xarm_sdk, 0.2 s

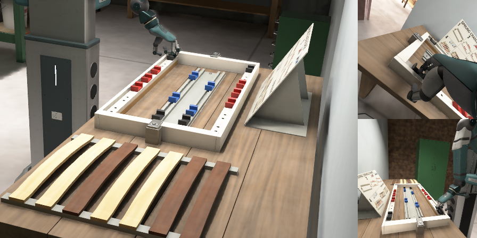R 88 -369 36, 1 -2 -100, 3 -100 2, 21, tips 17 22 106, 17 71 109, 6 43 74. Base. Camera -1844 -949 649, 89 23 -40, 28 -96 7
arm.set_servo_cartesian([88.2, -368.8, 36.0, 178.8, -0.3, 1.7])
arm.set_gripper_position(182)
arm.move_thumb(16.6, 21.6, 106.5)
arm.move_index(16.6, 71.1, 108.8)
arm.move_middle(6.0, 43.2, 74.3)
base.move(0.0, 0.0, 0.0)

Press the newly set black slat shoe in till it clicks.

arm.set_servo_cartesian([90.7, -387.9, 58.4, 179.1, -0.7, 1.5])
arm.set_gripper_position(215)
arm.move_thumb(17.0, 21.3, 106.5)
arm.move_index(15.2, 78.1, 114.2)
arm.move_middle(6.6, 43.7, 74.3)
base.move(0.1, 0.0, 0.0)
